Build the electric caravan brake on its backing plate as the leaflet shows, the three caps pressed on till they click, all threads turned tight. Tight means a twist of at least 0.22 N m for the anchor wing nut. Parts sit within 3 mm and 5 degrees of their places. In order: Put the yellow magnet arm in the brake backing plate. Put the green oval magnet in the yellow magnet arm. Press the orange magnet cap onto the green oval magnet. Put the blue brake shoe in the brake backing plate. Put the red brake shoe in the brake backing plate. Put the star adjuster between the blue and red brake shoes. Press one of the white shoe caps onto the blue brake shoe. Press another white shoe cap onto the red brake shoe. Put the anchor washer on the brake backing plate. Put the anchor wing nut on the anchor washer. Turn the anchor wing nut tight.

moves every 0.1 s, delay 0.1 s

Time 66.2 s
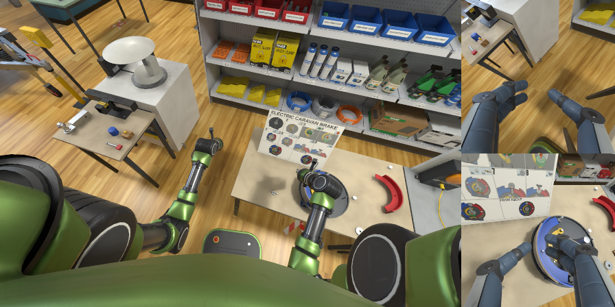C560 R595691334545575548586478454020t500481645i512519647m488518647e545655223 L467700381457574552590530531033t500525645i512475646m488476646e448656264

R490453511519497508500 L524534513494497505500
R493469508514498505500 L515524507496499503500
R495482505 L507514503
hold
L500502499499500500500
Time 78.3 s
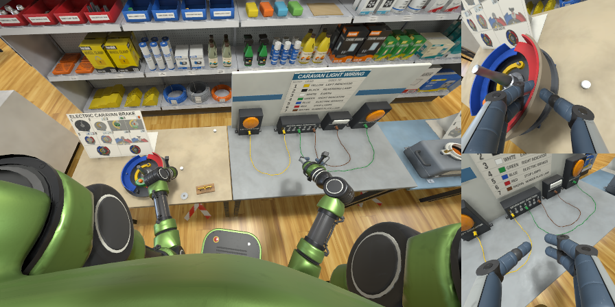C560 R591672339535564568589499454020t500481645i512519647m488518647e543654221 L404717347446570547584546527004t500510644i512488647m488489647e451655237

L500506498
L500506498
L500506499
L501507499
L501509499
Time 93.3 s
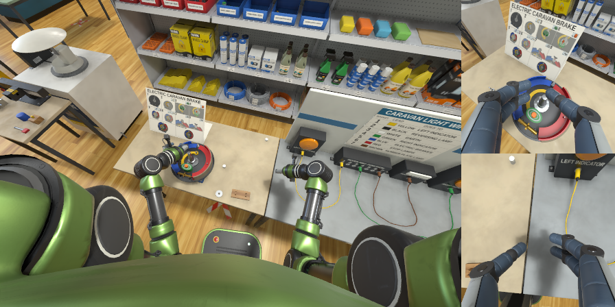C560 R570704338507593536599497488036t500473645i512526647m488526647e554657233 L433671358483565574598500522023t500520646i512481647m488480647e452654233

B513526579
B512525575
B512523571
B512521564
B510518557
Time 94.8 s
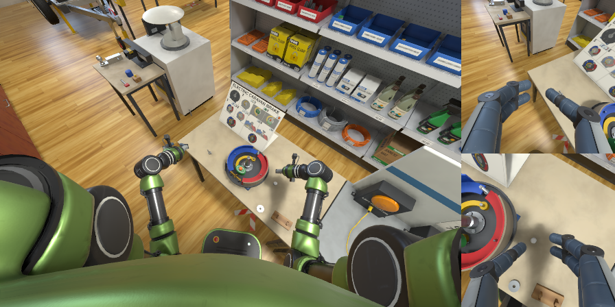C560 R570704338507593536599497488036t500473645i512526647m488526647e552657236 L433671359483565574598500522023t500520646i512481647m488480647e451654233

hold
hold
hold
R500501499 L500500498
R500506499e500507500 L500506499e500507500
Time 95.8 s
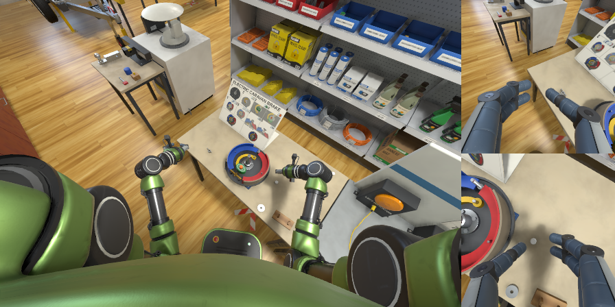C560 R570705338507593536599497488036t500473645i512526647m488526647e553656236 L433672359483565574598500522023t500520646i512481647m488480647e451653233

R500529499e500529500 L500529499e500529500
R500528499e500529500 L500528499e500529500
R500524499e500529500 L499524499e500529501
R500517499e500525500 L499517499e500525502
hold
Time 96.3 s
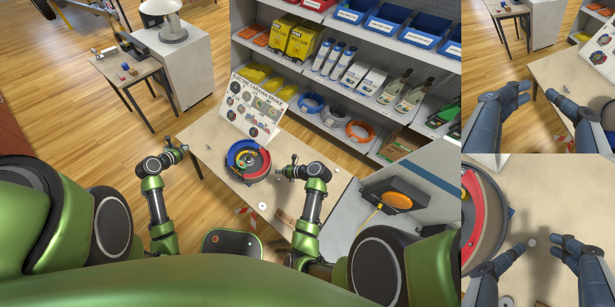C560 R570705338507593536599497488036t500473645i512526647m488526647e553656236 L433672359483565574598500522023t500520646i512481647m488480647e451653233

hold
hold
hold
R499501499
R496505498497498501500
R492510498494496502500
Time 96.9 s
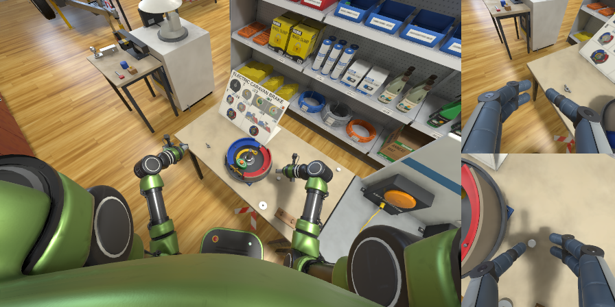C560 R570704338507593536599497488036t500473645i512526647m488526647e553657236 L433671359483565574598500522023t500520646i512481647m488480647e451655233

R489519498491494502500
R487525498489492503500
R489525498489493503500
R491520499491494503500
R495513498494496502500
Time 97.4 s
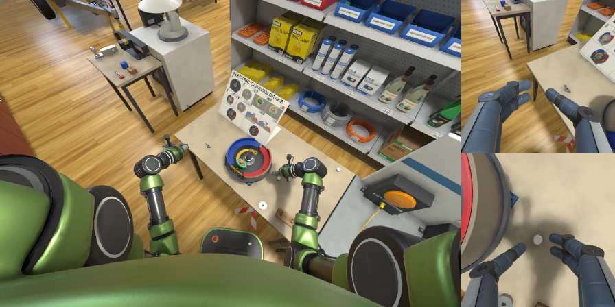C560 R566711337502597525600499497036t500473645i512526647m488526647e555657241 L433671359483565574598500522023t500520646i512481647m488480647e451655233

L500499498
hold
hold
hold
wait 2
R500505500
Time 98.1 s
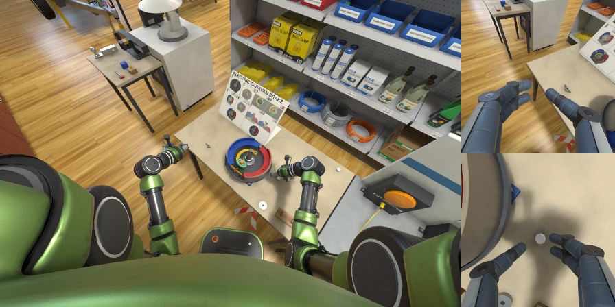C560 R565714337500598521600500500036t500473645i512526647m488526647e556657244 L433671359483565574598500522023t500520646i512481647m488480647e451654233

R500510500t500504500i500495500m500496500
R500518500t500505500m500495500
R500522500t500505500m500495500
R500520500500500499500t500504499i500496499m500497499
R500516499t500503500i500496500m500497500
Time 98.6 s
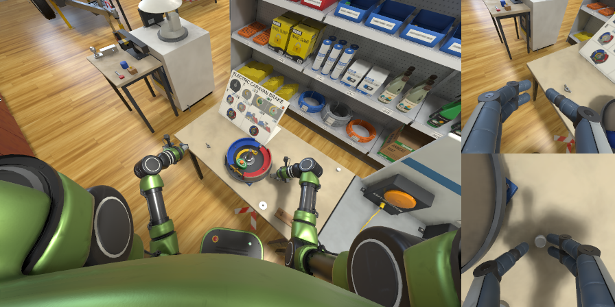C560 R565719337500598521600500500026t500478645i512521647m488521647e556657244 L433671359483565574598500522023t500520646i512481647m488480647e451654233

R500510499t500504500i500495500m500495500
Rt500504500i500495500
Rt500504500i500495500m500495500
Rt500504500i500495500m500495500
Rt500502500i500498500m500495500
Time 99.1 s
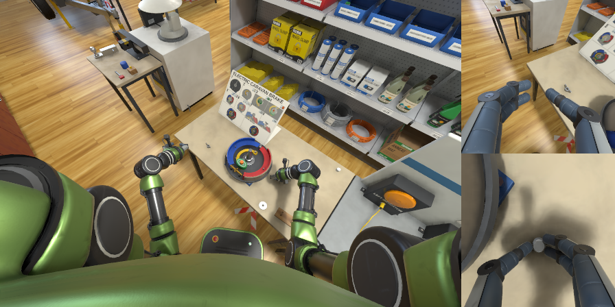C560 R565723337501598521600500500015t500483645i512515647m488516647e556657245 L433671359483565574598500522023t500520646i512481647m488480647e451654233

Rt500499500i500500499m500495500
Rt500504499i500496499m500498499
Rt500510496i500491497m500494497
Rt500513495i500490497m500493497
Rm500493497
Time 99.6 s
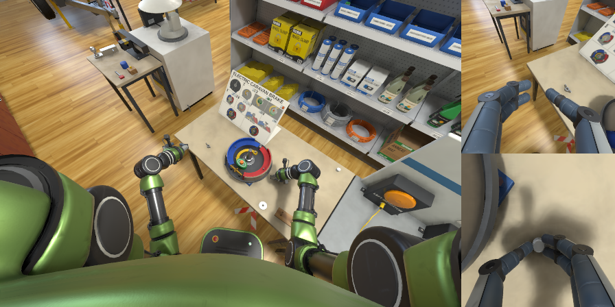C560 R565723337501598521600500500012t500484645i512514647m488513646e556657245 L433671359483565574598500522023t500520646i512481647m488480647e451654233

Rm500493497
Rt500510496
Ri500490496
hold
R500499500
R500493500
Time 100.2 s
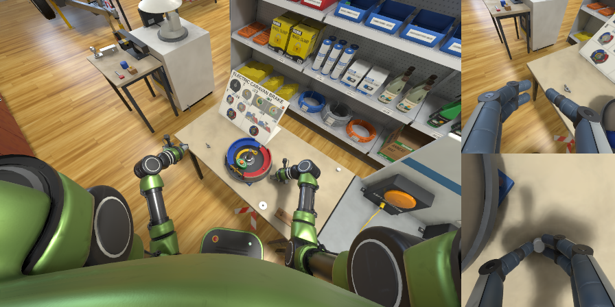C560 R565723337501598521600500500011t500485645i512514647m488513646e556657245 L433671359483565574598500522023t500520646i512481647m488480647e451654233

R500483500
R499466502500498500500
R497450507500494500500
R492437519500491500500
R486432531500488500500t500511496i500489496m500491497
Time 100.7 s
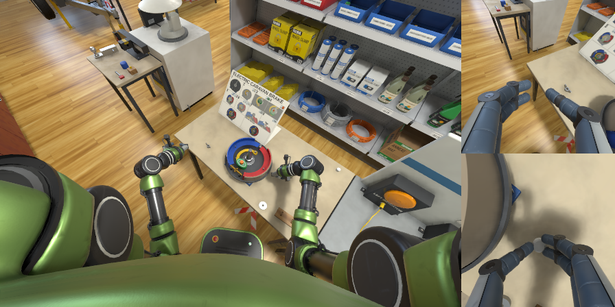C560 R565712339500598521600500503011t500485645i512514647m488513646e556657245 L433671359483565574598500522023t500520646i512481647m488480647e451654233

R477437544500488500500t500513495i500488495m500490496
R468445553501487501500t500514494i500487495m500489496
R457456558501487501500
R448466559500486501500
R438477556500486500500i500486495
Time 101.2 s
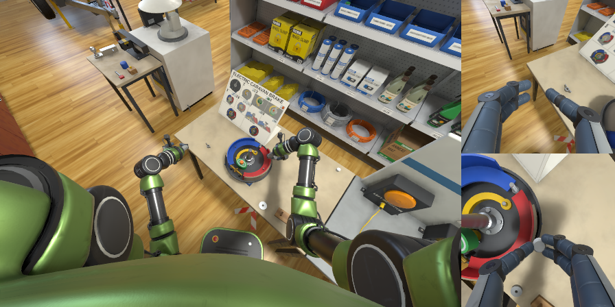C560 R554691357496598521598500519010t500485644i512514647m488513646e559654263 L433671358483565574598500522023t500520646i512481647m488480647e451654233

R431486551500486500500
R425494543500486500500
R421500535500486501500
R421507526501487501500
R425512517501488501500
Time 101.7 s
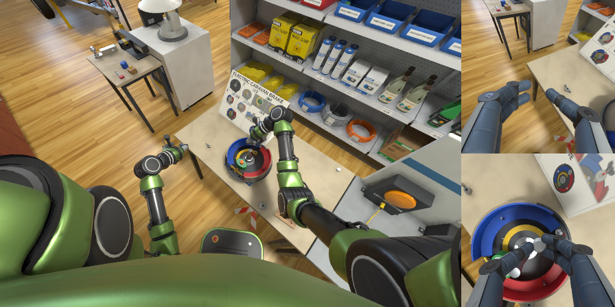C560 R526687376493598519593500538010t500485644i512513647m488513646e553645285 L433671358483565574598500522023t500520646i512481647m488480647e451654233

R436516509501490501500
R450518503501492500500
R469519500501494500500
R484518499
R494513499
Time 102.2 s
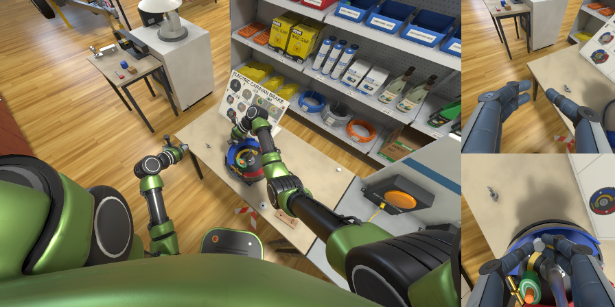C560 R505693379490598518587499549010t500485644i512513647m488513646e544640292 L433671358483565574598500522023t500520646i512481647m488480647e452654233

hold
R500502499500500501500
hold
hold
hold
hold
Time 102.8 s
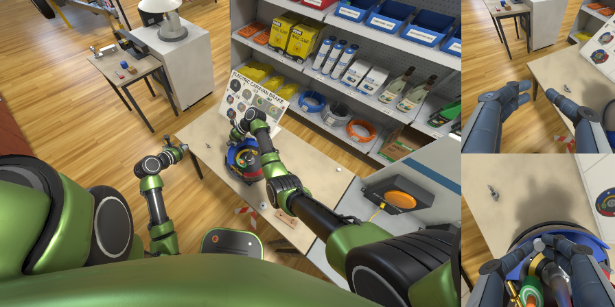C560 R504696379489598518587500549010t500485644i512513647m488513646e543639293 L433671358483565574598500522023t500520646i512481647m488480647e451654233

hold
R501499499
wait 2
R503502498501500499500
R504505498502500499500
R504507498503500498500
R504507498
R502506499
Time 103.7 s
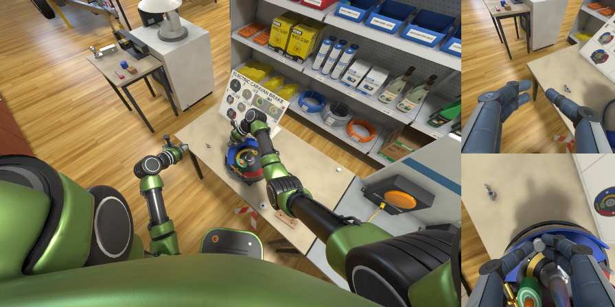C560 R505697379491597520587498549010t500485644i512513647m488513646e543640292 L433671358483565574598500522023t500520646i512481647m488480647e451654233

R501505499
R500503500
R499502500
R500502500
R500504499
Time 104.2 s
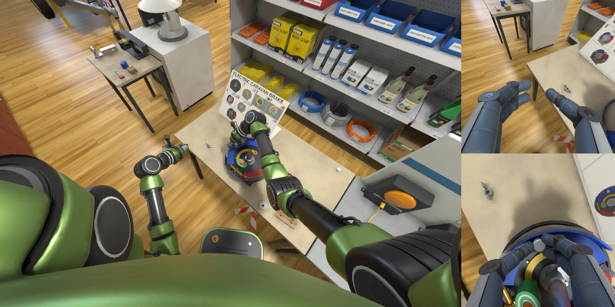C560 R505699379491597521587497549010t500485644i512513647m488513646e543640292 L433671358483565574598500522023t500520646i512481647m488480647e451654233

R500506499t500510496i500487494m500491496
R500508499t500508498i500489496m500492497
R500509499
R500511499t500510497i500489496m500492497
R500511500i500490496m500494498
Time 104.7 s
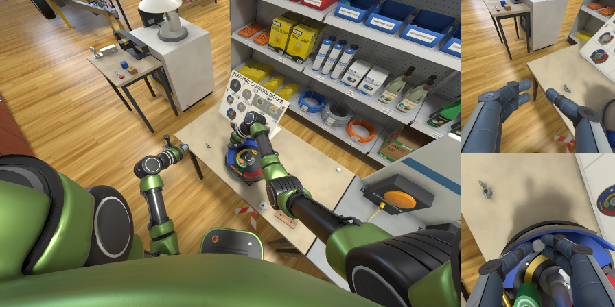C560 R505702379491597521587497549011t500484645i512513647m488512646e543640292 L433671358483565574598500522023t500520646i512481647m488480647e451654233

R501508500t500510496
Rt500511496i500489496m500493497
Rt500512495i500488495m500491496
R501505499500500499500t500514494i500487494m500490496
hold
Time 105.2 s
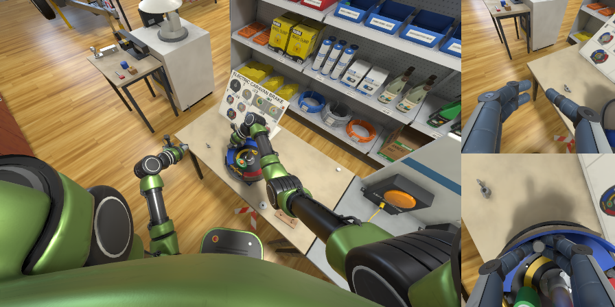C560 R505703380491597521587497549010t500485645i512513646m488512645e543640293 L433671359483565574598500522023t500520646i512481647m488480647e451654234

Rt500514495
Ri500487495
Rt500510497i500490497m500493498
R501501499t500504499i500497499m500498499
R501499499t500499500i500501500m500501500
R501498499t500498500i500502500m500502500
R501497499500500500500m500502500
R501491499
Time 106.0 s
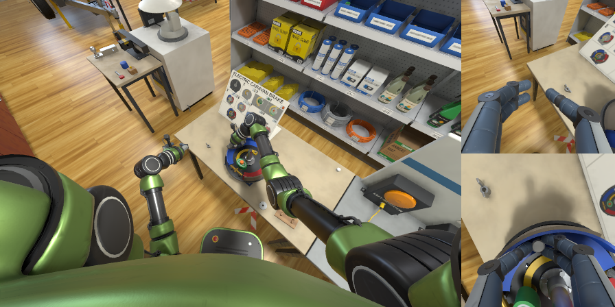C560 R505703379491597521587497550013t500483645i512514646m488513646e543640292 L433671359483565574598500522023t500520646i512481647m488480647e451654233

R502483499t500497500i500503500m500504500
R508467498500504500500t500490500i500510500m500511500
R519455495500508500500i500510500m500511501
R540454491500513500500t500494500i500508500
R561463487500517500500
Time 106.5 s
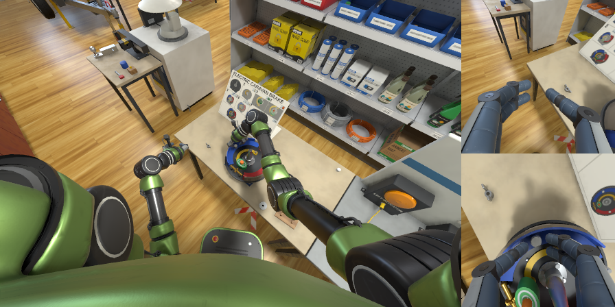C560 R507695379492597521588497547030t500474645i512522646m488522646e544641290 L433671358483565574598500522023t500520646i512481647m488480647e451654232

R578477484500520500500m500502500
R586488483500521501500
R589496482499522501500
R590502482499522500500
R590506482499522500500
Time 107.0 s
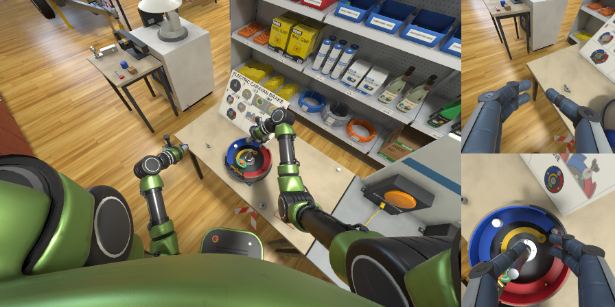C560 R535686374496597523597498523036t500473645i512526646m488526646e554647280 L433671358483565574598500522023t500520646i512481647m488480647e451654233

R589509482500521500500
R589512482500521500500
R589513482500521500500
R588515482500522500500
R588516483500522500500
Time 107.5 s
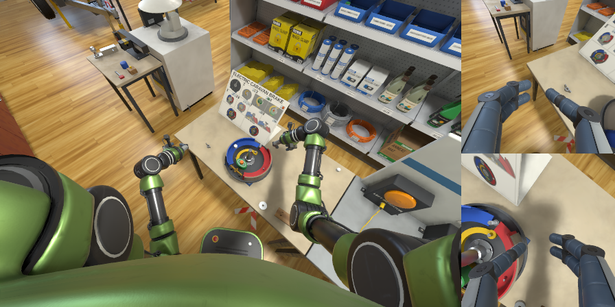C560 R570689368502597523600500495036t500473645i512526646m488526646e563650272 L433671358483565574598500522023t500520646i512481647m488480647e451654233

R588518483499522499500
R588519483499522499500
R587520483499522499500
R587521482500521500500
R586522482500521500500
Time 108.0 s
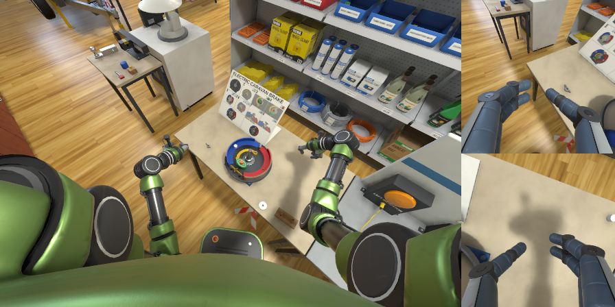C560 R604697362508598520594500466036t500473645i512526646m488526646e572650270 L433671358483565574598500522023t500520646i512481647m488480647e451654233

R586523483500521500500
R583525484500521500500
R579525485500520499500
R568524486500518499500
R555521488500515499500
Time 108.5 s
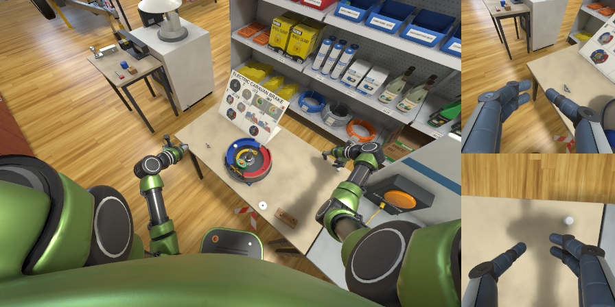C560 R637706356512598517581501441036t500473645i512526646m488526646e586645273 L433671358483565574598500522023t500520646i512481647m488480647e451654233

R539517491500511499500
R525513494500508499500
R513508497
hold
hold
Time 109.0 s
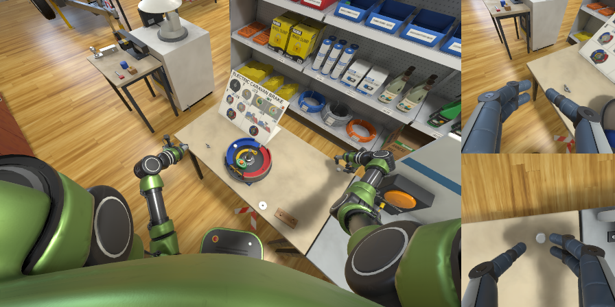C560 R653714352515598515571500429036t500473645i512526646m488526646e595639276 L433671358483565574598500522023t500520646i512481647m488480647e451654233

R500500499
hold
hold
R499503499
R498509499t500503500i500496500m500496500
R498517500
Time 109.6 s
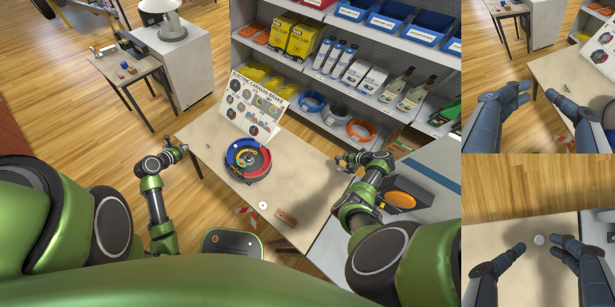C560 R654714352515598515570500429036t500473645i512526646m488526646e595639276 L433671358483565574598500522023t500520646i512481647m488480647e451654233

R498521500500500501500t500504500i500496500m500496500
R498520499t500504500i500497500m500497500
R498515499t500501500
R499509499t500506499i500494499m500494499
R499505499t500503500i500496500m500496500
